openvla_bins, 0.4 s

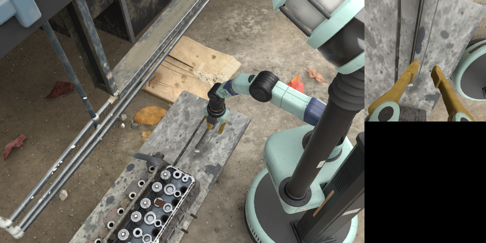R 134 24 1309, 6 55 83, 85 41 -33, 30. Camera 1484, -7 -56 -83

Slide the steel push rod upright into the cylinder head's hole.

131 99 157 132 120 129 75
